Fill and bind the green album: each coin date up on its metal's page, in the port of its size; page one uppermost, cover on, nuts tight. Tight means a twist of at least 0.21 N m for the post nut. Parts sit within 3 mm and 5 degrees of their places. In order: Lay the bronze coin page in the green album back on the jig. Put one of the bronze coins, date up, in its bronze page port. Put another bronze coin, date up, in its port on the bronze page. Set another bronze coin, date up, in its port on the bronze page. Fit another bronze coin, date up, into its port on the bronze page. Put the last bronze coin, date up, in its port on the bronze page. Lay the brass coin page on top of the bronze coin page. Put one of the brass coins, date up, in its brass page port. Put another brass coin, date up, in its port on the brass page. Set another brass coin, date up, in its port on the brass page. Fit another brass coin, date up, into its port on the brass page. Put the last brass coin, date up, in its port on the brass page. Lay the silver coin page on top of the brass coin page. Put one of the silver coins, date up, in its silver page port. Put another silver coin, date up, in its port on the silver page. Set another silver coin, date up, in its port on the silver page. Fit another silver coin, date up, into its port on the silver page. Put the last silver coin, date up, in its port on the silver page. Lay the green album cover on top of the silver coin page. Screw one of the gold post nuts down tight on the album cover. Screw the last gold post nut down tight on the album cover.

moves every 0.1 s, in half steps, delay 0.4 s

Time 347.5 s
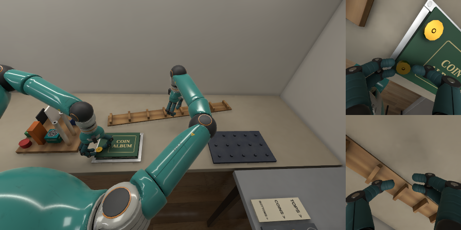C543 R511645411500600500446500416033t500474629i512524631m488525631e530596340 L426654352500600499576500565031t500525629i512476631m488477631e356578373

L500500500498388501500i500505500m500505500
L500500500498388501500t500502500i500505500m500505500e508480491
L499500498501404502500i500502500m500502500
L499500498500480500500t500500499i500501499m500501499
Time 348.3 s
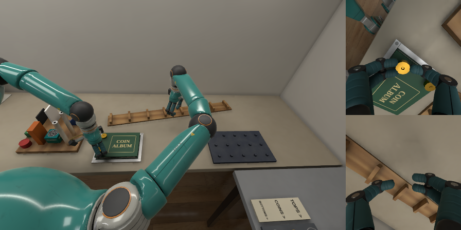C543 R511645411500600500446500416033t500474629i512524631m488525631e530596340 L426654352500600500432500574023t500522630i512482631m488483631e358569369

L500500500499612498500i500502499e495518507
L500500500500612497500
L500500500502612499500t500497499m500504498
L498500501500612500500i500503499e497514505
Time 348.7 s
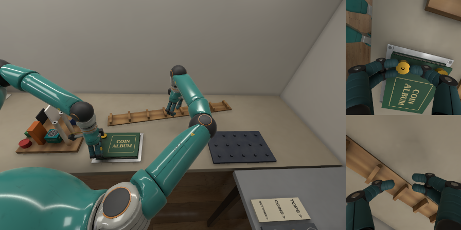C543 R512645411500600500446500416033t500474629i512524631m488525631e530596340 L426654352500600500486500599020t500520628i512483630m488482630e358573371

L498500501500612500500t500496498m500504498
L500500500499612498500t500494498i500504499m500506498
L500500500499612498500
L500500500500612497500e495514504
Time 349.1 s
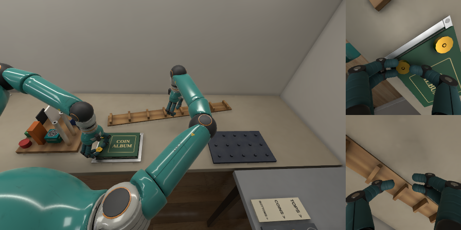C543 R511645411500600500446500416033t500474629i512524631m488525631e530596340 L426654352500600499563500578020t500520628i512483629m488483630e356578372

L500502500500612497500i500504499
L498502501500612500500
L498502501500612500500e498514504
L500502500499612498500
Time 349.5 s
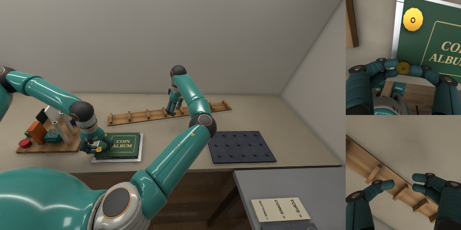C543 R511645411500600500446500416033t500474629i512524631m488525631e530596340 L426654352500600499600500507019t500519629i512484630m488483630e356582374

L500502500499612498500
L500502500499612498500
L500502500499612498500e497512503
L500502500500612497500
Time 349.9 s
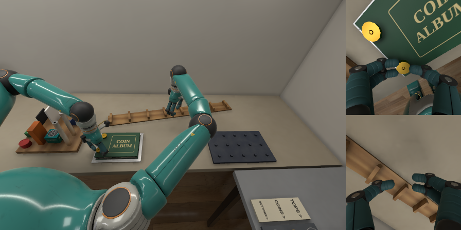C543 R512645411500600500446500416033t500474629i512524631m488525631e530596340 L426654352500600499573500432019t500520629i512484630m488483630e356585374

L500502500500612497500
L500502500500612500500e500512503
L500502500500614500500
L500502500500614500500
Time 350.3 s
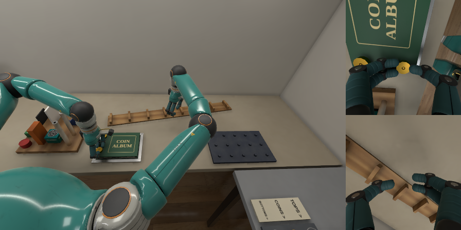C543 R511645411500600500446500416033t500474629i512524631m488525631e530596340 L426654352500600499500499400019t500520629i512484630m488483630e356588375

L500502500499612498500e497516503
L500502500499612498500
L500502500500604500500t500496498i500503499m500505498
L500502500500568500500t500499499i500501499m500502499e498504501
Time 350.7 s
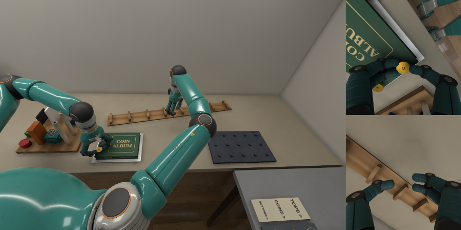C543 R511645411500600500446500416033t500474629i512524631m488525631e530596340 L426654352500600500426500432019t500520629i512484630m488483630e356591376

L500502500500530500500t500501500i500499500m500499500
Lt500502500i500498500m500498500
Lt500503500i500496500m500496500
L500500500t500505501i500495500m500495500
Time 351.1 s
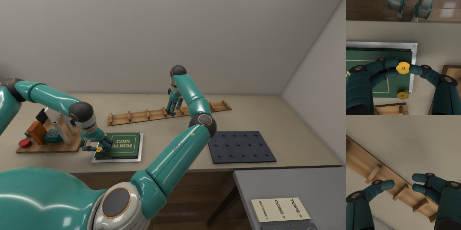C543 R511645411500600500446500416033t500474629i512524631m488525631e530596340 L426654352501600500400501506019t500520629i512484630m488483631e355594376

Lt500504500i500495500m500495500
Lt500502500
L500500500500492500500
L500500500500458500500
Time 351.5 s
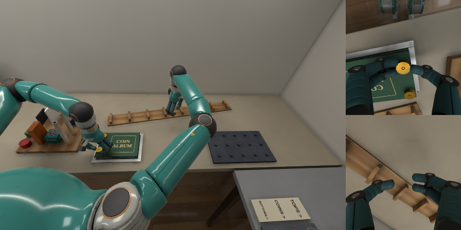C543 R511645411500600500446500416033t500474629i512524631m488525631e530596340 L426654352500600500402501519024t500522629i512482630m488481631e355594376

L500500500498420501500
L500500500498400501500e503488497
L500500500501396502500
L500498500501396502500
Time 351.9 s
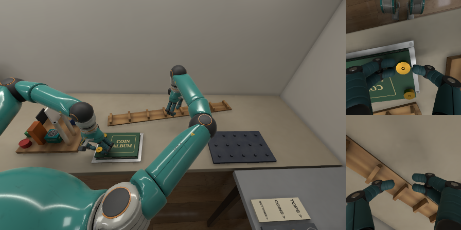C543 R511645411500600500446500416033t500474629i512524631m488525631e530596340 L426654352500600500401501517032t500525629i512477630m488477631e355594376

L500500500500396500500e499484498
L500500500500396500500
L500500500498396501500
L500500500498396501500
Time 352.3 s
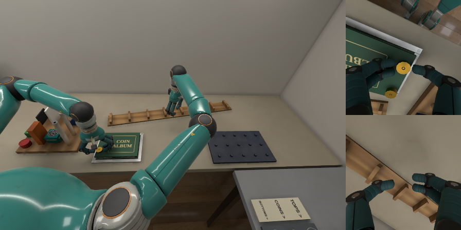C543 R511645411500600500446500416033t500474629i512524631m488525631e530596340 L426654352500600500412500453032t500525629i512477630m488476631e355592376

L498500501501396502500e502482496
L500500500501396502500
L500500500500396500500
L500500500500396500500
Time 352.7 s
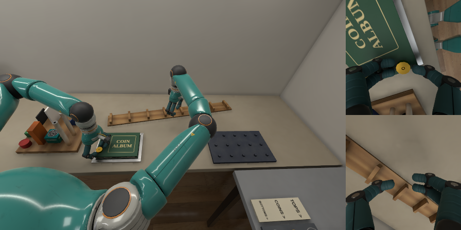C543 R511645411500600500446500416033t500474629i512524631m488525631e530596340 L426654351500600499469499405032t500525629i512477630m488476631e355589375

L500500500501396502500e505482496
L500500500500396503500
L500500500498398501500
L500500500500396500500e499484496
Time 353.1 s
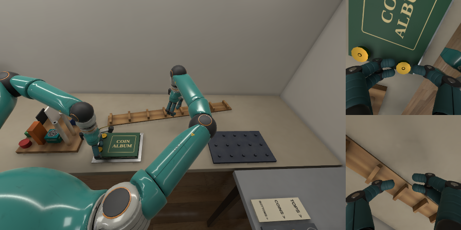C543 R512645411500600500446500416033t500474629i512524631m488525631e530596340 L426654352500600499544499410032t500525629i512477630m488476631e355587375

L500498500501396502500
L500500500501396502500
L500500500500396500500t500494500i500504500m500504500e500482494
L500500500500396500500t500493500m500505500
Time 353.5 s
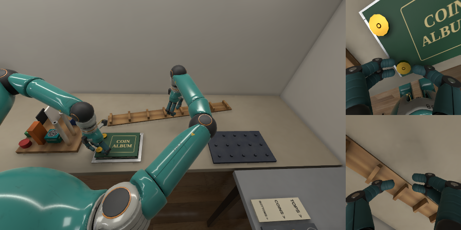C543 R512645411500600500446500416033t500474629i512524631m488525631e530596340 L426654352500600499594500465032t500525629i512477630m488476631e356584374

L500500500500396500500i500504500m500505500
L500500500498396501500t500502500i500504500m500505500e503484495
L499500498498410501500i500504500m500505500
L499500498500482500500t500502500i500502501m500501500
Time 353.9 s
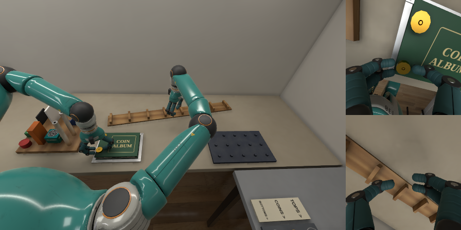C543 R511645411500600500446500416033t500474629i512524631m488525631e530596340 L426654352500600500592500540030t500524629i512477630m488477631e356580373

L500502500500558500500t500498499i500500499m500501499
L501500502500596500500t500496498i500500499m500501498e500516506
L501500502502602499500i500501499m500502499
L500500500502604499500t500497499i500502499m500502499e495510504
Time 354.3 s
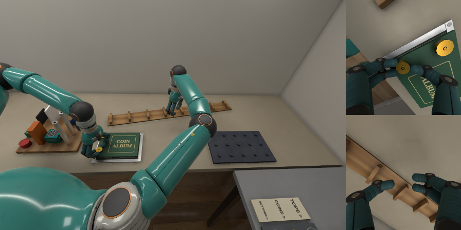C543 R512645411500600500446500416033t500474629i512524631m488525631e530596340 L426654352500600499542501591023t500522629i512482630m488483631e357576372

L498500501500604500500t500497499i500503499m500503499
L498500501499604498500
L498500501499604498500t500495499i500504499m500505498
L500500500500604500500t500496500i500503500m500504499e498512504
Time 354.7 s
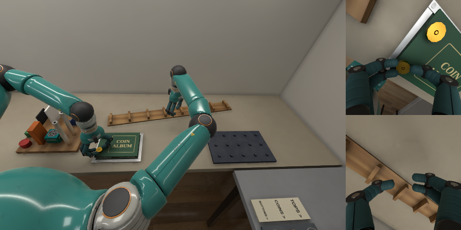C543 R511645411500600500446500416033t500474629i512524631m488525631e530596340 L427654352500600499584500555021t500520628i512483630m488483630e356579373

L500502500500602500500t500495499i500503499m500505498
L500502500499602498500m500504498
L500502500499604498500t500496498e498516504
L500502500500604497500m500505498
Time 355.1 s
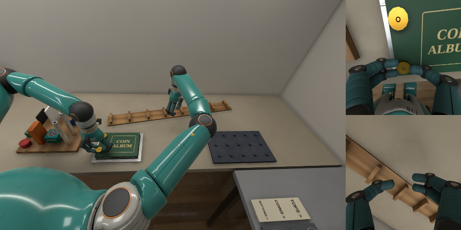C543 R511645411500600500446500416033t500474629i512524631m488525631e530596340 L426654352500600499598499481020t500520628i512484630m488484630e356583374

L500502500500604497500t500495498i500504499m500506498
L500502500500604500500m500505498e500512503
L500502500500604500500i500504498
L500502500500602500500m500506497
